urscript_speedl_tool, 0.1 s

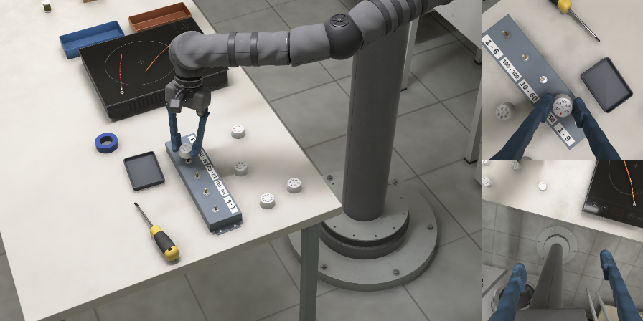R 38 982 1613, 0 100 0, -75 0 67, 124. L -185 1248 1295, -11 97 -24, -91 0 41, 33. Camera 1327, -3 71 71, 100 4 0

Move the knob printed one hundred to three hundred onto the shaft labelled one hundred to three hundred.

speedl(in_tool([0.000, 0.000, 0.000, 0.00, 0.00, 0.00]), a=5) # right
rq_move(0) # right
speedl(in_tool([0.025, -0.026, 0.007, -0.11, 0.00, 0.42]), a=5) # left
rq_move(255) # left
